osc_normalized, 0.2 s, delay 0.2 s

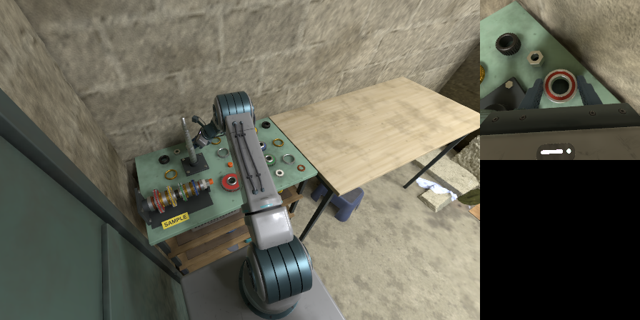R 758 34 27, 41 59 -70, 82 -57 -1, 57. Camera -5 117 746, 59 -28 -76, -42 -91 0

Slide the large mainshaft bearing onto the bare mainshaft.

[-0.001, 0.000, 0.271, 0.000, 0.002, 0.033, 0.14]
